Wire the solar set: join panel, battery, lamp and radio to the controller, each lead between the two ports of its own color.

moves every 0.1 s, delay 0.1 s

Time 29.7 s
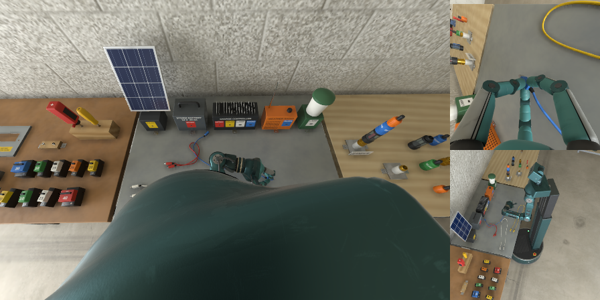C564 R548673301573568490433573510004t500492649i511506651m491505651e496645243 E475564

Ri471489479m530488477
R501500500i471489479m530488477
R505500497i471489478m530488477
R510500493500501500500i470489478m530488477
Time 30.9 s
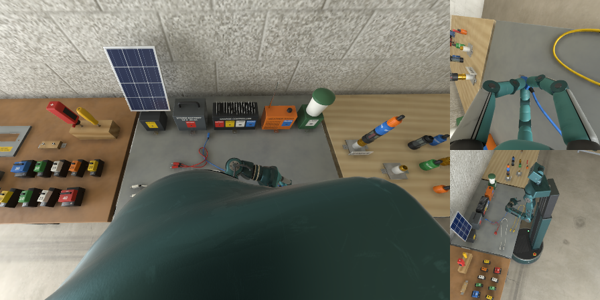C564 R564673291571568485433573514004t500492649i511506650m491505651e494645238 E475564

R506500496i469489478m531489476
Ri469489478m531489476
R500500500500500499500i470489478m531489476
Ri470490478m531489476
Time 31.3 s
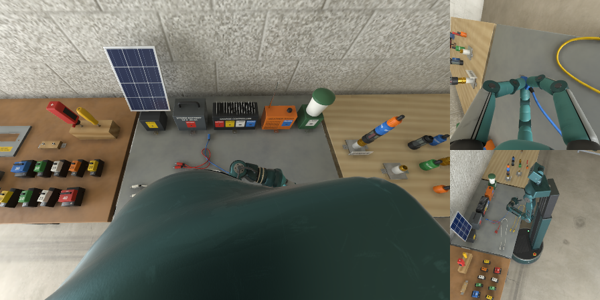C564 R566673289571569485433573514004t500492649i511506651m491505651e493645238 E475564

Ri469489477m531489475
Ri469489477m532489475
R501500500t500507496i470490478m531489476
R508500496i470490478m531490476
R516500491500501500500i470490477m531490476
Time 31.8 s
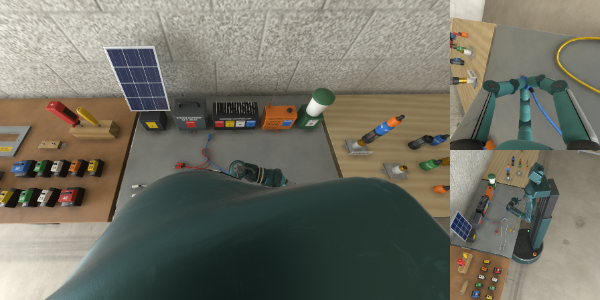C564 R567673289572568485433573514004t500492649i511506650m491505651e493645237 E475564

R524500487500502500500t500507497i469490478m531490476
R530499485i470490478m531490476
R538498486500501500500i470490478m531490476
R542498489i470490478m531490476
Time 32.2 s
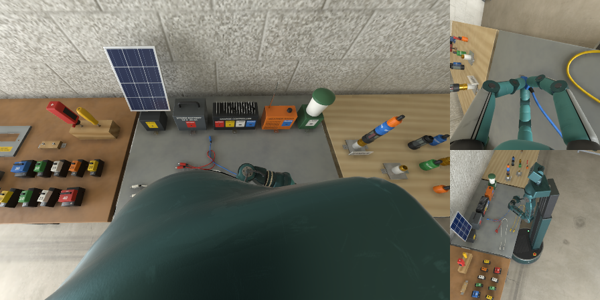C564 R577673284571568484433573515004t500492650i511506650m491505651e492645239 E475564

R543497501500499500500i469490478m531490476
R538495515500497500500t500506497i469490478m531490476
R525494530500495499500i469491478m532490476
R510494540500493499500i470491478m531490476
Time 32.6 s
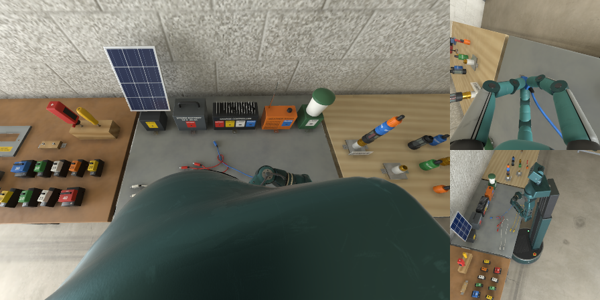C564 R594672286571569485433573514004t500492650i511506650m491505651e498645249 E475564

R496494545500491500500i469491478m531490476
R488495545500490500500i469491478m532490476
R481497543500490500500i469491478m532490476
R477499540500489500500i469491478m532490476
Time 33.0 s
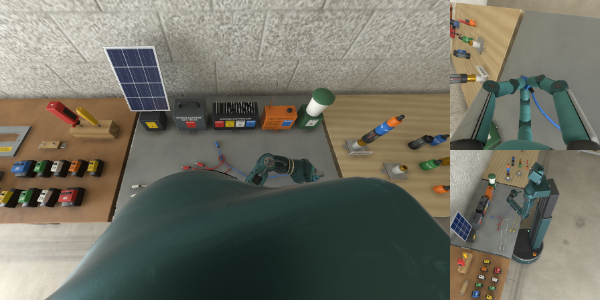C564 R591670306573568495432573504004t500492650i511506650m491505651e501645254 E475564

R473500538500488500500i469491478m532491476
R470501535501488500500i469491478m532491476
R466502532501488500500t500505498i469491478m532491476
R464504529500486500500i469491478m532491476
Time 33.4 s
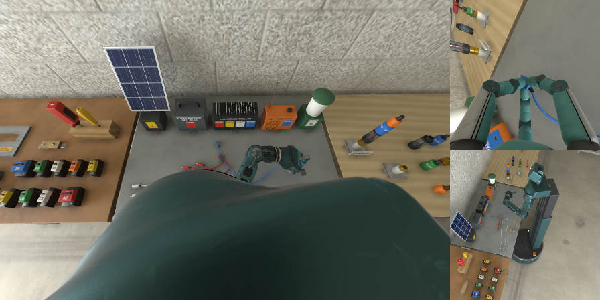C564 R580670320573568506432573495004t500492650i511506650m491505651e500645255 E475564

R462505527500485501500i469491478m532491476
R461507524500485501500i469491478m532491476
R461507520500485501500i469491478m532491476
R463508517500484500500i469492478m532491476
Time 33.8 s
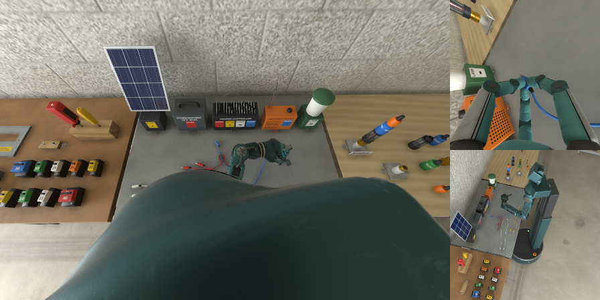C564 R565672331570568520435573481004t500491650i511506650m491505651e497645251 E475564

R467507513501486500500i469492478m532491476
R472507510501488500500t500505498i469492478m532491476
R479505507500490501500i469492478m532491476
R484504505500492501500i469492478m532491476
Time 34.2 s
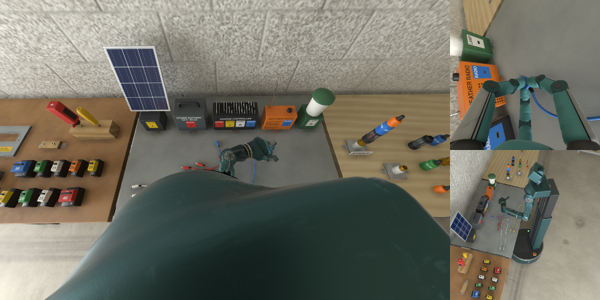C564 R551675337565568533440574469004t500491650i511506650m491505651e496645246 E475564

R491502503500496500500t500504498i469492478m532491476
Ri469492478m532491476
Ri469492478m532491476
Ri469492478m532491476
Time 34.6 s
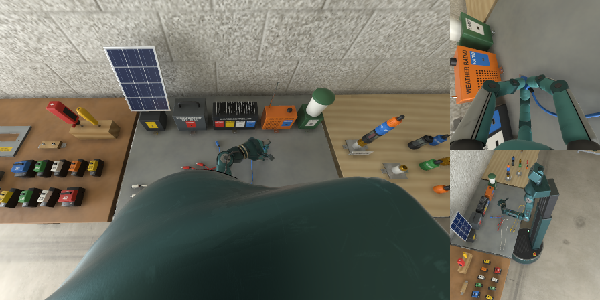C564 R548676338564568537441573466004t500491650i511506650m491505651e496645245 E475564

Ri469492477m532491475
R500495500i469492477m532491475e500495500
R500487500i469492478m532491476e500487500
R500480500i469493478m532492476e500480500
R500479499i469493478m532492476e500478500
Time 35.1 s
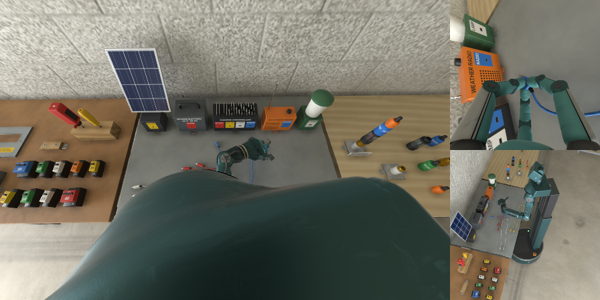C564 R548675338563568537441573466004t500491650i511506650m491505651e496645245 E475564

R500484499i469493478m532492476e500483500
Ri469493478m532492476
Ri469493478m532492476
Ri469493478m532492476
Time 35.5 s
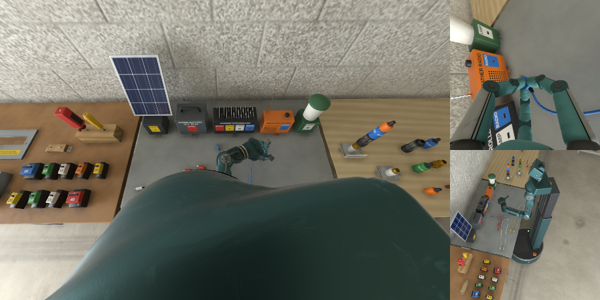C564 R548676338563568536441573466004t500491650i511506650m491505651e496645245 E475564

Ri469493478m532492476
Ri469493478m532492476
Ri469493478m532492476
R499500501i469493478m532492476 B500500499
R498500502i469493478m532492476 B499500498
R498499502500499500500i469493478m532492476 B499500496
R498499502i469493478m532492476 B498500494
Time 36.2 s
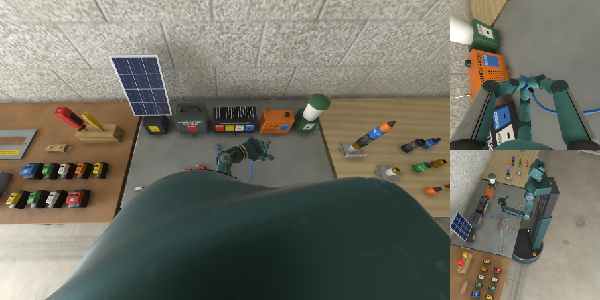C564 R548676338563568537441573466004t500491650i511506650m491505651e496645245 E475564

R497500502i469493478m532492476 B498500493
R495500504500499500500i469493478m532492476 B497500492
R494500505i469493478m532492476 B497500490
R493500506500499500500i469493478m532492476 B496500489
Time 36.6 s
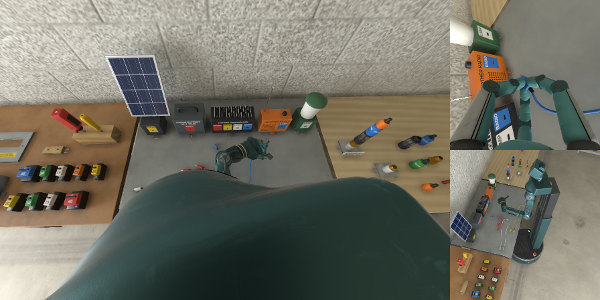C564 R546676339563568538442573465004t500491650i511506650m491505651e496645246 E475564

R492500506500498500500i469493478m532492476 B496500488
R490500507500497500500i469493478m532492476 B495500487
R488500507i469493478m532492476 B495500485
R488500508500498501500i469493478m532492476 B494500483
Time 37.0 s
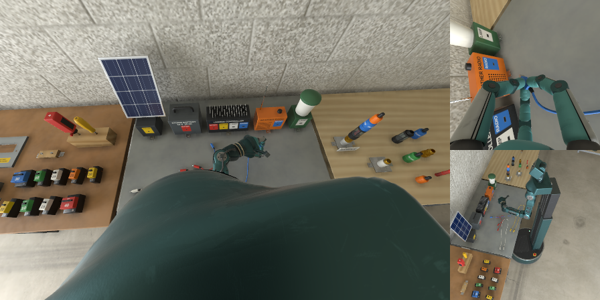C564 R542676342562568539443573463004t500491650i511506650m491505651e496645247 E475564

R487500509500497501500i469493478m532492476 B494500482
R485500510500496500500t500503499i469493478m532492476 B493500481
R483499510500496500500i469493478m532492476 B493500481
R482499510500496500500i469493478m532492476 B493500480
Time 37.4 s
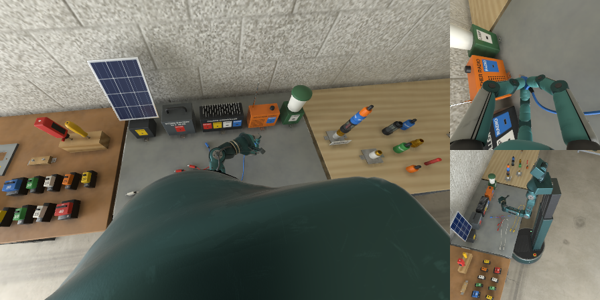C564 R537676346560568542444573461005t500491650i511506650m491505651e496645249 E475564

R482500510500496500500i469493478m532492476 B493500479
R481500510500496500500i469493478m532492476 B493500477
R480500511500496500500i469493478m532492476 B492500476
R479500511500496501500i469493478m532492476 B492500476
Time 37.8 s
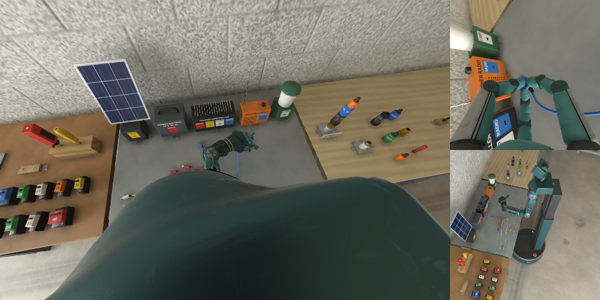C564 R528676351558568545447573458005t500491650i511506650m491505651e495645252 E475564

R477500510500496501500i469493478m532492476 B491500476
R476500510500495500500i469493478m532492476 B491500475
R476500510500495500500i469493478m532492476 B491500475
R476500510500495500500i469493478m532492476 B491500474
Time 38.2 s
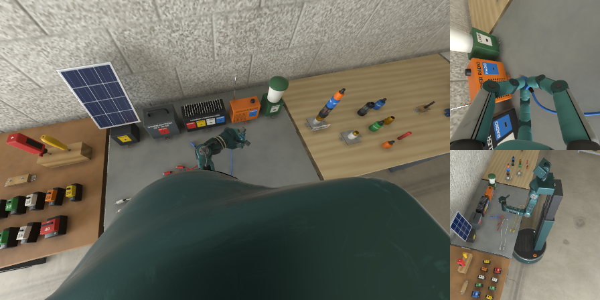C564 R519676355555568549449573455005t500491650i511506650m491505651e494645255 E475564

R475500510500495500500i469493478m532492476 B491500474
R474500510500495500500i469493478m532492476 B491500473
R474500509500495501500i469493478m532492476 B491500473
R473500508500494501500i469493478m532492476 B491500473
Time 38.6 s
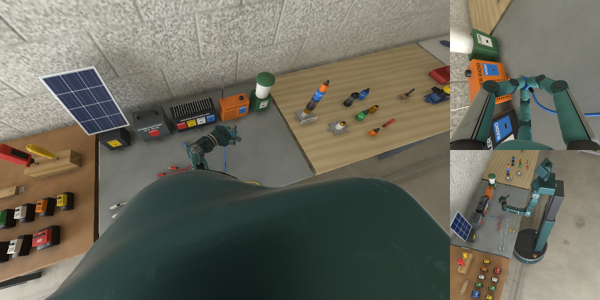C564 R509676359551568552452573451005t500491650i511506650m491505651e492644258 E475564

R473500508500494500500i469493478m532492476 B491500474
R472499508500495500500i469493478m532492476 B491500474
R473500507500495500500i469493478m532492476 B491500474
R473500506500495500500i469493478m532492476 B491500474
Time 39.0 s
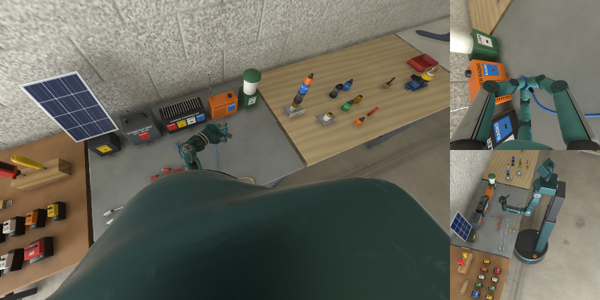C564 R497676362547568556456573448005t500491650i511506650m491505651e490644261 E475564

R473500505500494500500i469493478m532492476 B491500475
R473500505500494500500i469493478m532492476 B492500475
R473500505500495501500i469493478m532492476 B492500476
R474500504500495501500i469493478m532492476 B492500476
